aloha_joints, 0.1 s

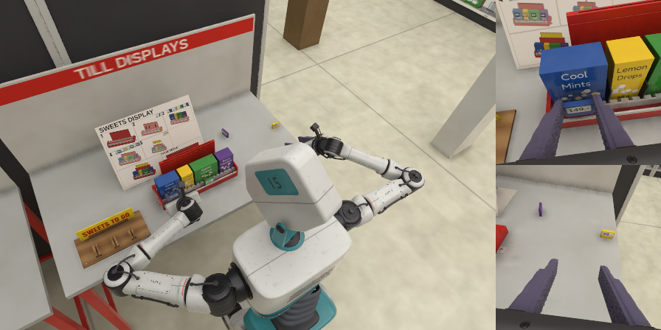R joints 102 96 -90 135 -116 61 46, 476 -381 1026, 77 0 -64, 0 -100 0, 64. L joints 74 49 -81 125 -149 81 78, 554 175 935, 77 -1 -64, 0 -100 1, 45. Torso joints 320. Base. Camera -207 366 2108, 50 -36 -79, -54 -84 5
[1.289, 0.850, -1.414, 2.187, -2.605, 1.410, 1.365, 0.35, 1.772, 1.678, -1.564, 2.352, -2.029, 1.070, 0.796, 0.50, 0.320, 0.000, 0.000, 0.000]

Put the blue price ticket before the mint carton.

[1.280, 0.845, -1.419, 2.176, -2.618, 1.401, 1.366, 0.25, 1.772, 1.678, -1.564, 2.352, -2.029, 1.070, 0.796, 0.50, 0.320, 0.000, 0.000, 0.000]
